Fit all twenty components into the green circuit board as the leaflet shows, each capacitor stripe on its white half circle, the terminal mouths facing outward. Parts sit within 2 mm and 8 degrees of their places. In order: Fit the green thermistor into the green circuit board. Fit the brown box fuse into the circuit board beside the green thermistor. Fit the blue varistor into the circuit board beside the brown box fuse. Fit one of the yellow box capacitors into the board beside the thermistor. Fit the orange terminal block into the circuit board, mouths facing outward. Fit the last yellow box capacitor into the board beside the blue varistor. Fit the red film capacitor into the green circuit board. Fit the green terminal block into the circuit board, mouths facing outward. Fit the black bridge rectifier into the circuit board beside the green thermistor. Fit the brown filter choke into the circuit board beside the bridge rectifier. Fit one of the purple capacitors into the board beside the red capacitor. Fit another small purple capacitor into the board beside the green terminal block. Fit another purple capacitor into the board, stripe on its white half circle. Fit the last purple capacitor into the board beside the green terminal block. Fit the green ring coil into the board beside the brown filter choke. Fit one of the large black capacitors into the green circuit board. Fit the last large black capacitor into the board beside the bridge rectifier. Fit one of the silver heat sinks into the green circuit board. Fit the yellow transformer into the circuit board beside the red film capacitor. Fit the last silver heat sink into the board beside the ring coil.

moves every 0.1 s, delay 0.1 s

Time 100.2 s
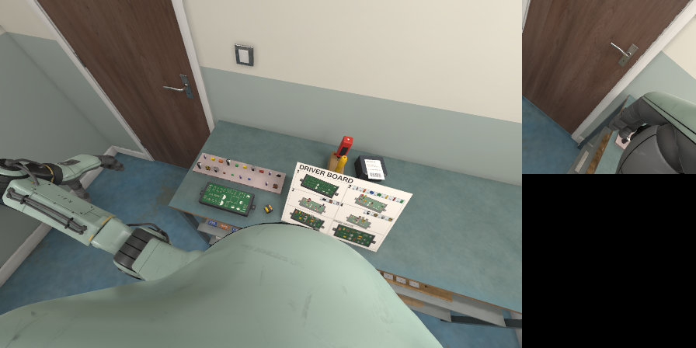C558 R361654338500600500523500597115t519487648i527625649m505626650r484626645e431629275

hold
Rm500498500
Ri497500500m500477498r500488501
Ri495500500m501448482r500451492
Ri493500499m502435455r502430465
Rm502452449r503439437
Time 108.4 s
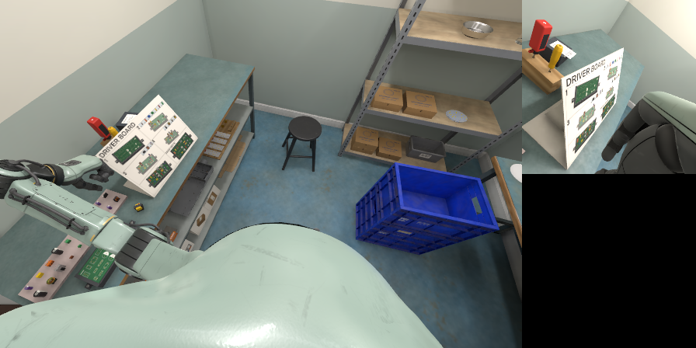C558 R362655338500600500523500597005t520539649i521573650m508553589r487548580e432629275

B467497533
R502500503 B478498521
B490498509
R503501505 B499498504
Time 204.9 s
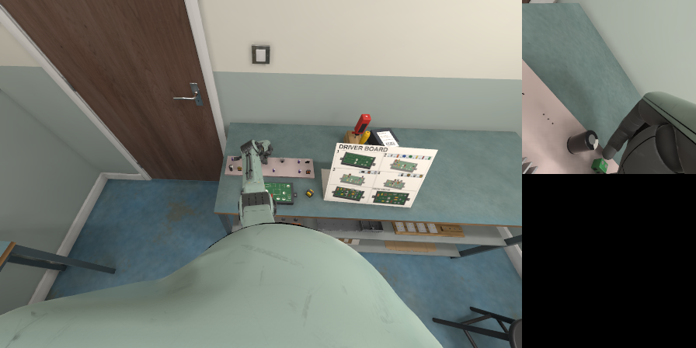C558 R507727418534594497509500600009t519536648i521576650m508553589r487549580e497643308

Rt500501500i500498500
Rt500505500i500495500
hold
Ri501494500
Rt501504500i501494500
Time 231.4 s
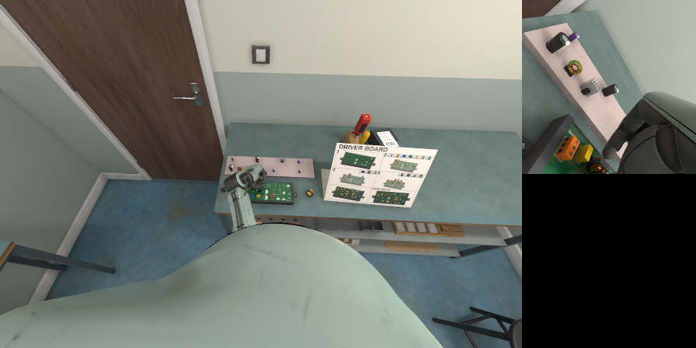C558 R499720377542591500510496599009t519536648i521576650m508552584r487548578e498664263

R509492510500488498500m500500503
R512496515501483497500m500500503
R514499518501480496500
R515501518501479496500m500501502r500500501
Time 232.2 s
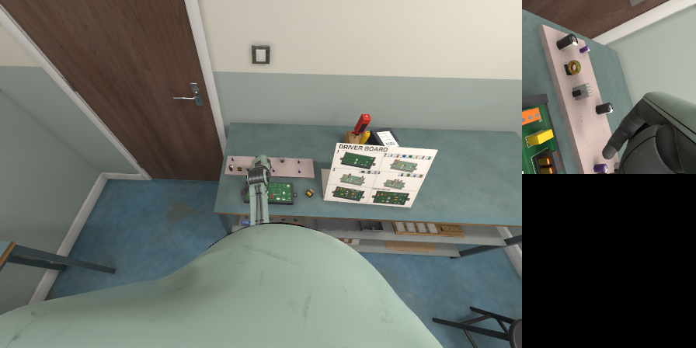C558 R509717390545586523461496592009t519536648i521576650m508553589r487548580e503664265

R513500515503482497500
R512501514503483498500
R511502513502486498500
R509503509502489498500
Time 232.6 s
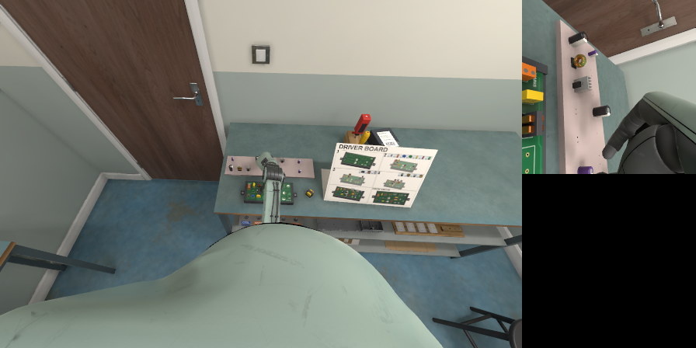C558 R515717397540583538437495578009t519536648i521576650m508552590r487548580e506663269

R506504506501493499500
R503504503501496500500
hold
R500501500500500500500
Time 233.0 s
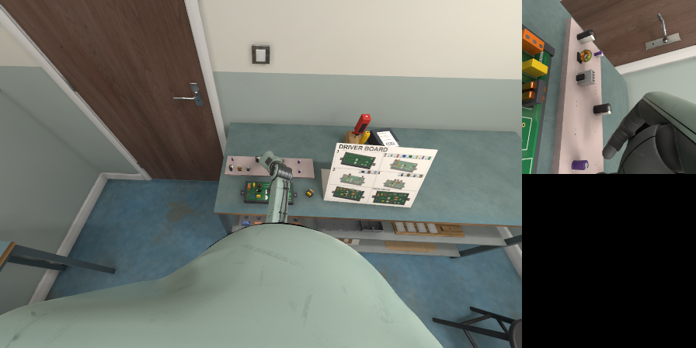C558 R517718401537582544428495570009t519536648i521576650m508552590r487548580e508662273

hold
hold
R500505500
R500511499
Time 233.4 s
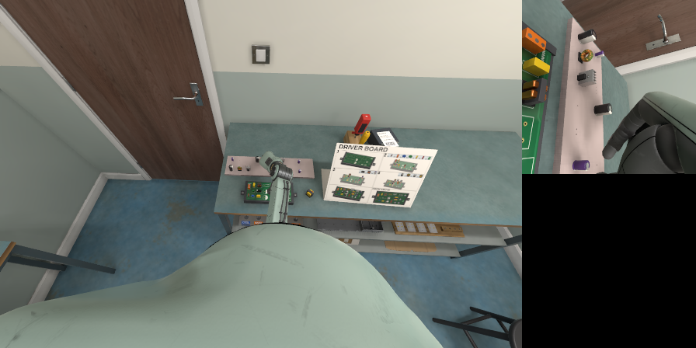C558 R517719401537582544428495570009t519536648i521576650m508552590r487548580e508662273

R500514499
R500513500
R500511500
R500508500
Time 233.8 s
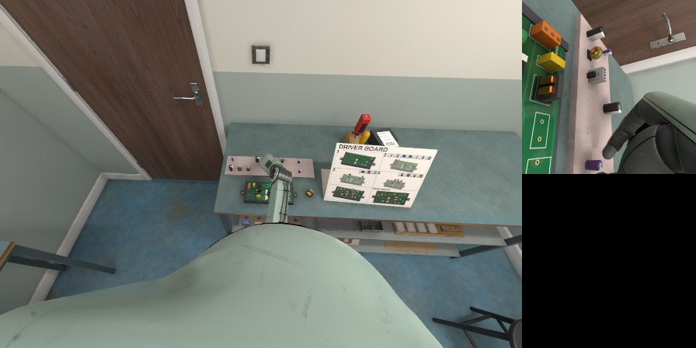C558 R517724401537582544428495570009t519536648i521576650m508552590r487548580e508661273

hold
hold
hold
Rt500503500i500496500
Rt500504500i500494500
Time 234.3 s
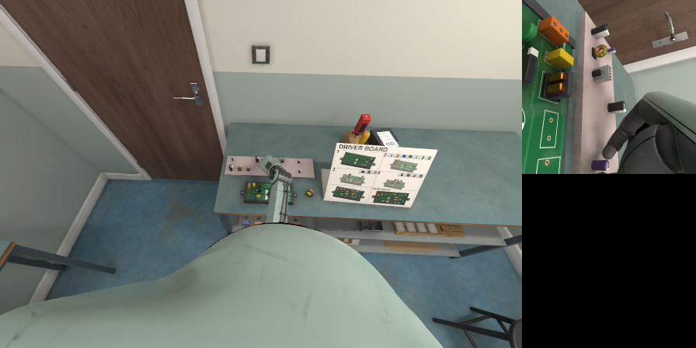C558 R517726401537582544428495570009t519536648i521576650m508552590r487548580e508661274

hold
Rt500504500i501494500
Rt500503500i501494500
Rt500501500i500499499
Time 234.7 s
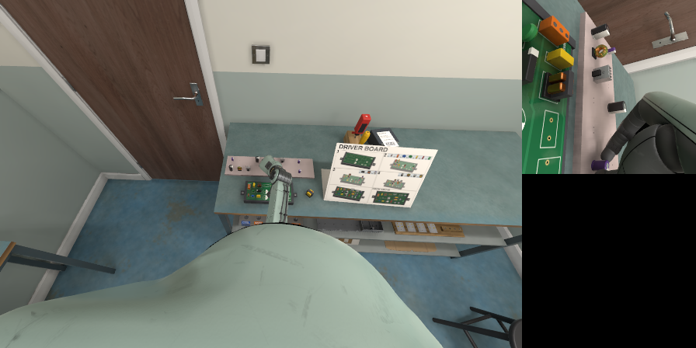C558 R517726401537582544428495570002t519540648i521570651m508552590r487548580e508661274

Rt501502499i501495498m500500499r500500499
R500501500t501507498i501492497m500500496r500500497
Rt501509497i501491497r500500496
Rm500500496
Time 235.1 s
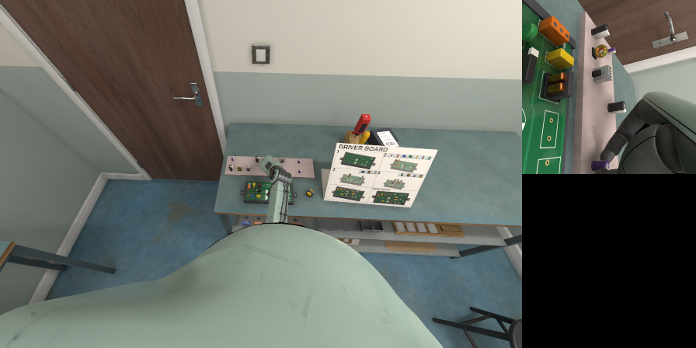C558 R517726401537582544428495570001t519540648i522569650m508552588r487548579e508661274

Rm500500496r500500496
Rm500500496
Rm500500496r500500497
Rm500500496r500501497
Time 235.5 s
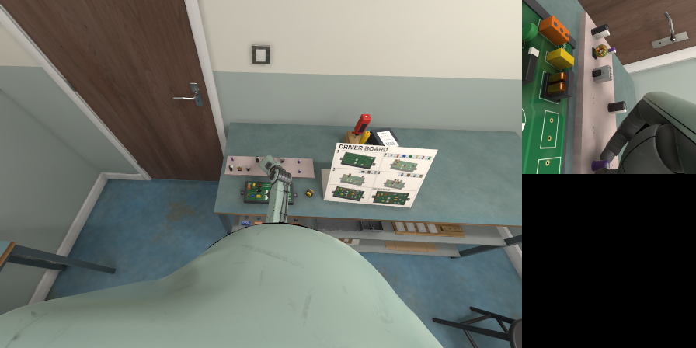C558 R517726401537582544428495570000t519541648i522568650m508553583r487548574e508661274

hold
R500496500m500500497r500501497
R500490499m500500497r500501497
R500485497500504500500
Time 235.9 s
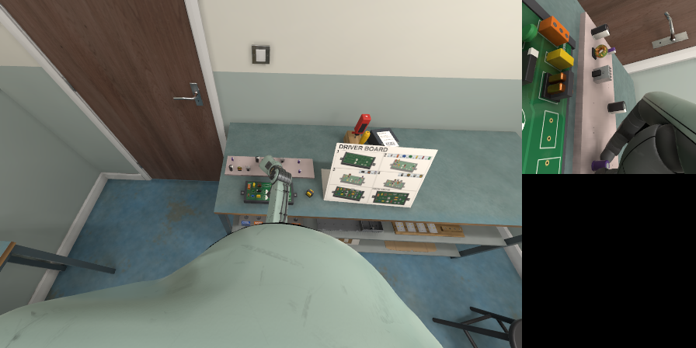C558 R517726401537582544428495570000t519541648i522568650m508553579r487549571e508661274

R500482492500510500500m500501498r500501498
R499484488500514500500
R499490486500517500500r500502499
R500494486500518499500
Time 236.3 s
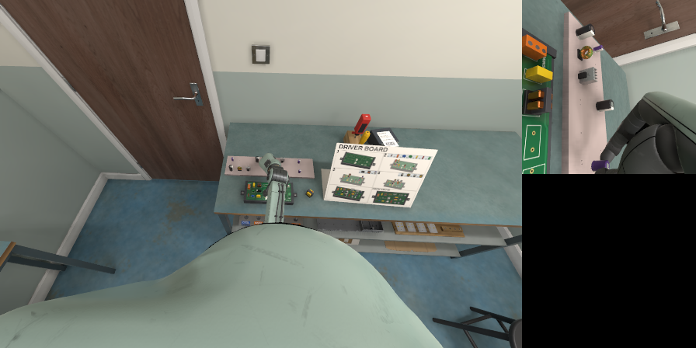C558 R517719397542582539438494578001t519541648i522568650m508554576r487551568e506663268

R501497486500519499500
R501499485500519500500
R500499485500519500500
R500500484500521500500
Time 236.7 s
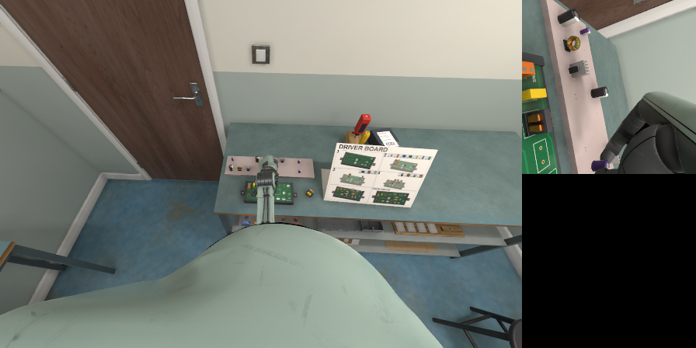C558 R518717390551582526463494593001t519541648i522568650m508554576r487552568e504664263

R501500483500523499500
R501500482499524499500
R501500481499526500500
R502500480500527500500
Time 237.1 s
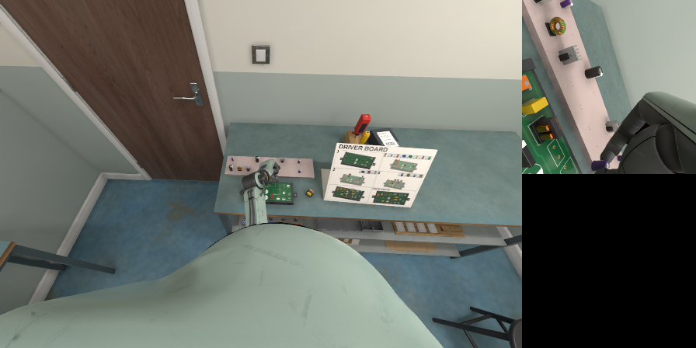C558 R519717382557582507496494600001t519541648i522568650m508554576r487552568e501664262

R502500479500527499500
R503501479499527499500
R503500480499527500500
R502501480499526500500
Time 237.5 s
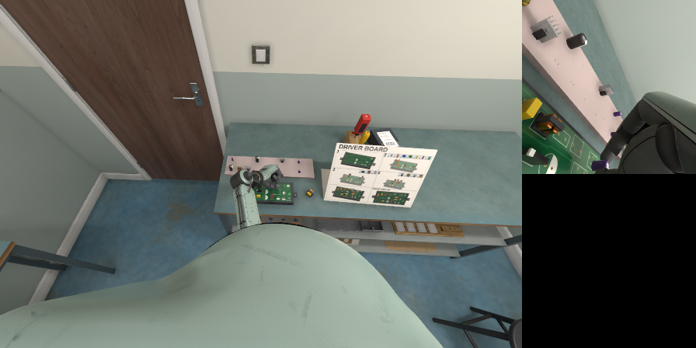C558 R520717371555582485536493593001t519541648i522568650m508554576r487552568e499663267

R502501481499525500500
R503502483498521500500
R502503487498517500500
R501505491499512500500
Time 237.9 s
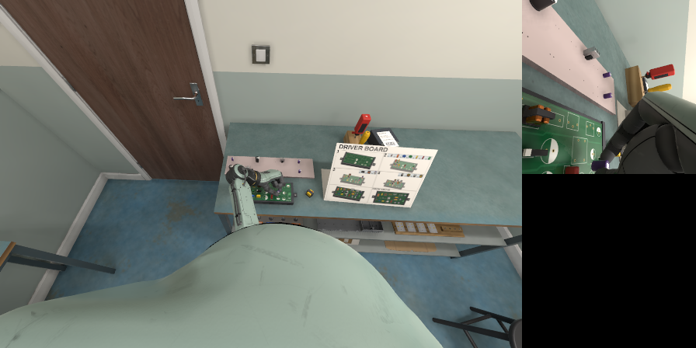C558 R521717363547582468565493576001t519541648i522568650m508554576r487552568e497661273

R500507495499506501500
R500506498
R500503500
hold
